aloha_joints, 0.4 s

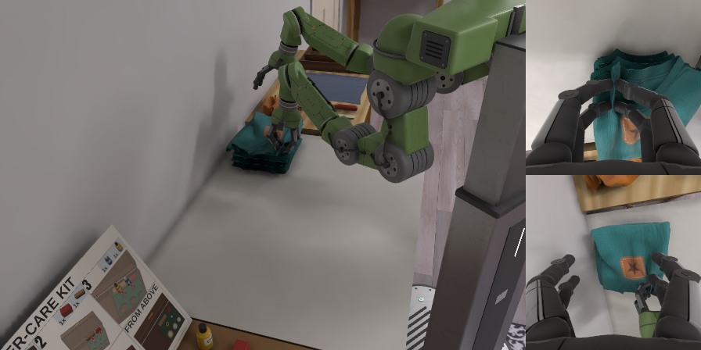R joints -27 57 21 36 145 119 -44, 679 132 205, 22 22 -95, -81 -50 -30, 110, tips 18 -63 147, 18 63 147, -18 62 147, -18 -63 147. L joints -2 -12 75 51 45 -136 -90, 539 206 81, 12 9 -99, 77 62 16, 0, tips 18 8 143, 18 -7 143, -18 -9 143, -18 7 143. Torso joints 643. Base. Camera -579 984 916, 70 -43 -57, -56 -83 -5
[-0.038, -0.207, 1.309, 0.885, 0.782, -2.367, -1.577, 0.00, 0.018, 0.008, 0.143, 0.018, -0.007, 0.143, -0.018, -0.009, 0.143, -0.018, 0.007, 0.143, -0.470, 0.989, 0.362, 0.636, 2.532, 2.073, -0.772, 0.87, 0.018, -0.063, 0.147, 0.018, 0.063, 0.147, -0.018, 0.062, 0.147, -0.018, -0.063, 0.147, 0.643, 0.000, 0.000, 0.000]

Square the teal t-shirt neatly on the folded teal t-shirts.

[-0.045, -0.223, 1.327, 0.889, 0.789, -2.380, -1.561, 0.00, 0.018, -0.018, 0.126, 0.018, 0.029, 0.116, -0.018, 0.029, 0.115, -0.018, -0.030, 0.115, -0.471, 0.988, 0.364, 0.637, 2.531, 2.074, -0.773, 0.87, 0.018, -0.063, 0.147, 0.018, 0.063, 0.147, -0.018, 0.063, 0.147, -0.018, -0.063, 0.147, 0.643, 0.000, 0.000, 0.000]
